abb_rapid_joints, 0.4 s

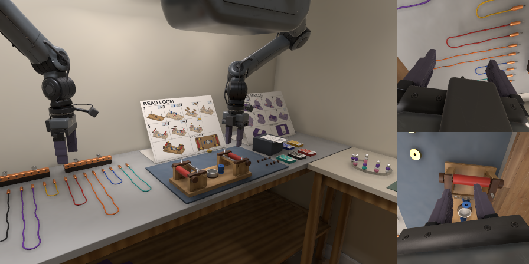R joints 57 59 -108 120 -53 -36 35, 250 -264 135, 0 1 -100, -96 -28 0, 39. L joints 85 51 -130 103 -47 -12 -156, 390 324 160, 0 0 -100, 91 -41 0, 94. Torso joints 776. Base. Camera -459 417 457, 78 -56 -28, -57 -82 2
T_ROB_R: MoveAbsJ [56.9,58.5,-108.5,119.5,-53.5,-36.4,35.1], vmax, fine, tool0;
T_ROB_R: g_MoveTo 38.9;
T_ROB_L: MoveAbsJ [85.1,51.1,-129.9,102.6,-47.5,-11.8,-155.8], vmax, fine, tool0;
T_ROB_L: g_MoveTo 94.0;
Set_torso [776.0];
Set_base [0.0,0.0,0.0];

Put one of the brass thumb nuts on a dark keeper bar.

T_ROB_R: MoveAbsJ [59.7,54.9,-107.7,107.0,-52.0,-28.1,12.7], vmax, fine, tool0;
T_ROB_R: g_MoveTo 42.9;
Set_base [-0.1,0.0,0.0];
